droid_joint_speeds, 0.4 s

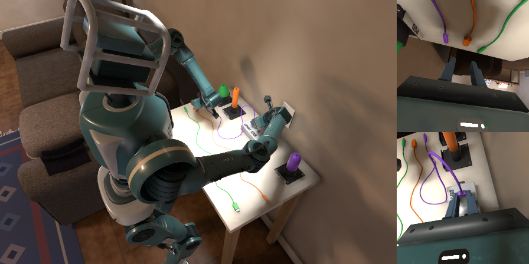R joints 69 3 -81 36 -69 60 -73, 591 57 72, -1 66 -75, 100 2 0, 17. L joints 92 28 -134 98 -108 95 -12, 417 318 68, -2 76 -65, -100 -3 -1, 34. Torso joints 435. Base. Camera -36 -588 995, 30 59 -75, 88 -47 -2

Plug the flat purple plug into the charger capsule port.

[0.00, -0.03, 0.01, -0.06, 0.01, 0.01, -0.04, 1.00, 0.00, 0.00, 0.00, 0.00, 0.00, 0.00, 0.00, 0.69, 0.000, 0.000, 0.000, 0.000]
